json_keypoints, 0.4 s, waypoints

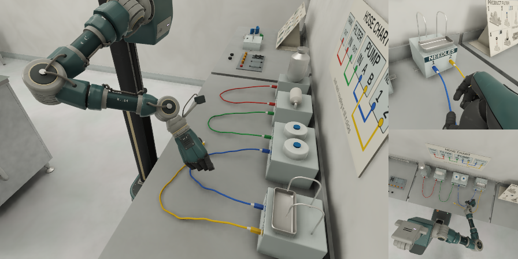R 422 -391 126, 39 27 -88, 58 -81 0, 11, tips 17 28 107, 17 66 108, 7 43 74, -10 40 66, -21 39 60. Base. Camera 544 -885 687, -25 73 -64, 95 32 -2
{"arm": {"points": [375.0, -424.1, 231.2, 412.9, -378.4, 125.7, 431.0, -403.9, 125.8], "thumb": [17.4, 28.2, 106.5], "index": [17.4, 65.6, 107.7], "middle": [6.5, 43.3, 74.0], "ring": [-10.1, 39.8, 65.8], "little": [-21.3, 38.7, 59.6]}, "base": [0.0, 0.0, 0.000]}

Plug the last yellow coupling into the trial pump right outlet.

{"arm": {"points": [331.0, -358.2, 200.3, 343.4, -297.7, 96.2, 372.2, -311.8, 96.4], "index": [17.6, 66.0, 107.5], "middle": [6.5, 43.4, 74.2], "ring": [-10.2, 39.9, 65.8], "little": [-20.9, 38.6, 59.5]}, "base": [0.0, -0.1, 0.000]}
